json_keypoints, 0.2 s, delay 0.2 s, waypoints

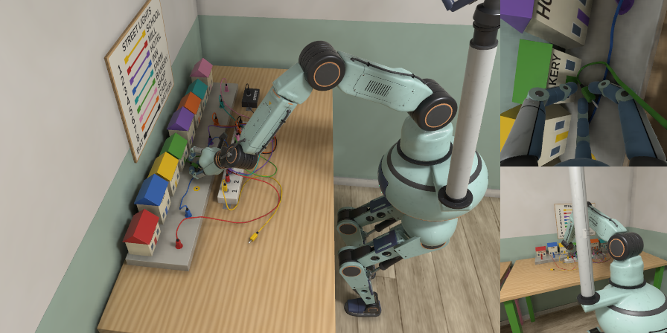R 676 71 808, 72 -40 -57, -49 29 -82, 22, tips 0 -20 147, 17 8 146, -16 8 146. Base. Camera 331 1077 1790, 11 -71 -69, -99 -13 -2
{"arm": {"points": [589.6, 119.1, 876.2, 685.9, 64.8, 825.1, 665.4, 76.7, 790.9], "thumb": [0.0, -19.9, 146.5], "index": [16.6, 7.6, 145.8], "middle": [-16.5, 7.9, 146.1]}, "base": [0.0, 0.0, 0.000]}

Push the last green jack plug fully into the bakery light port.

{"arm": {"points": [590.1, 119.2, 874.4, 683.9, 65.9, 819.4, 667.8, 75.0, 792.7], "thumb": [0.0, -13.8, 146.6], "index": [12.4, 7.5, 147.0], "middle": [-11.1, 6.7, 146.4]}, "base": [0.3, 0.0, 0.000]}
